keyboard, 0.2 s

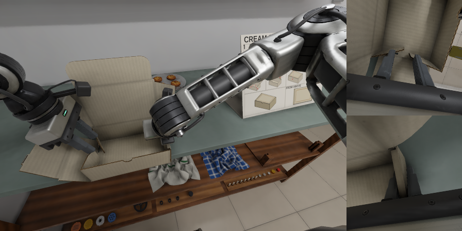R -36 343 295, -14 84 52, 97 1 24, 12. L -222 290 218, 25 96 13, 24 6 -97, 35. Base. Camera 364, 0 67 74, 100 0 0

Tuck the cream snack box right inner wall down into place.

R> d1 f8 w1 i1 L> f2 s1
